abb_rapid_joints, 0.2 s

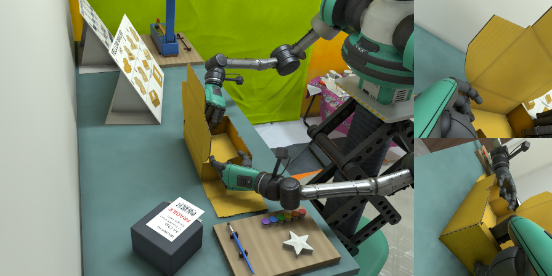R joints 28 25 -20 89 71 -69 -83, 535 -115 36, 39 17 -91, -3 98 17, 5, tips 14 37 123, 23 57 125, 6 57 126, -10 43 56, -22 42 51. L joints 27 35 -34 75 132 -38 -13, 548 96 67, -7 -98 -17, -100 7 0, 44, tips 21 -7 124, 15 -89 124, 6 -43 75, -10 -41 66, -21 -39 59. Torso joints 284. Base. Camera 866 865 689, -26 -79 -56, -96 29 4
T_ROB_R: MoveAbsJ [27.8,25.3,-19.8,88.8,71.4,-69.4,-82.9], vmax, fine, tool0;
T_ROB_R: g_MoveTo 4.6;
T_ROB_R: Set_thumb [13.5,37.2,123.4];
T_ROB_R: Set_index [23.0,57.0,124.9];
T_ROB_R: Set_middle [6.3,56.7,126.4];
T_ROB_R: Set_ring [-10.1,43.5,55.7];
T_ROB_R: Set_little [-22.5,42.1,51.2];
T_ROB_L: MoveAbsJ [26.9,35.0,-34.4,75.0,132.1,-38.3,-13.3], vmax, fine, tool0;
T_ROB_L: g_MoveTo 44.5;
T_ROB_L: Set_thumb [20.6,-6.7,123.5];
T_ROB_L: Set_index [14.9,-88.8,123.5];
T_ROB_L: Set_middle [6.3,-43.4,74.6];
T_ROB_L: Set_ring [-9.8,-40.5,66.1];
T_ROB_L: Set_little [-21.0,-38.8,59.4];
Set_torso [284.3];
Set_base [0.0,0.0,0.0];

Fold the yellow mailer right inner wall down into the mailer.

T_ROB_R: MoveAbsJ [28.3,25.3,-20.1,89.0,70.9,-70.2,-81.6], vmax, fine, tool0;
T_ROB_R: g_MoveTo 0.2;
T_ROB_R: Set_thumb [14.5,39.2,123.4];
T_ROB_R: Set_index [23.0,56.0,124.9];
T_ROB_R: Set_middle [6.3,54.7,126.4];
T_ROB_R: Set_ring [-10.4,42.8,56.3];
T_ROB_R: Set_little [-22.1,42.2,51.3];
T_ROB_L: MoveAbsJ [26.6,34.9,-34.4,74.7,132.2,-38.3,-13.4], vmax, fine, tool0;
T_ROB_L: g_MoveTo 46.7;
T_ROB_L: Set_thumb [15.6,-4.2,123.4];
T_ROB_L: Set_index [12.9,-88.9,123.4];
T_ROB_L: Set_middle [6.3,-43.6,75.0];
T_ROB_L: Set_ring [-9.9,-40.3,66.3];
T_ROB_L: Set_little [-21.6,-38.7,59.4];
